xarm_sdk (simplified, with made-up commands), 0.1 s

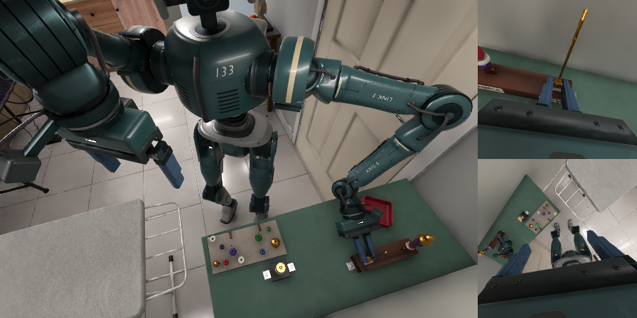R 414 24 1321, 0 0 -100, 0 -100 0, 110. L 323 519 883, 75 47 -46, 53 -85 0, 17. Base. Camera 538 243 1609, -52 -22 -82, -29 96 -8
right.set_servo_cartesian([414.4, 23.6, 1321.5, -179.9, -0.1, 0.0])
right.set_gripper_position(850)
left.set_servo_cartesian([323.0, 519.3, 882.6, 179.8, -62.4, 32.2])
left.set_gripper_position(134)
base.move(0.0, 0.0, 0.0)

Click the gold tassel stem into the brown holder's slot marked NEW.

right.set_servo_cartesian([415.5, 24.8, 1320.9, -180.0, 0.0, 0.0])
left.set_servo_cartesian([325.6, 520.4, 881.9, 179.5, -60.4, 31.8])
left.set_gripper_position(0)
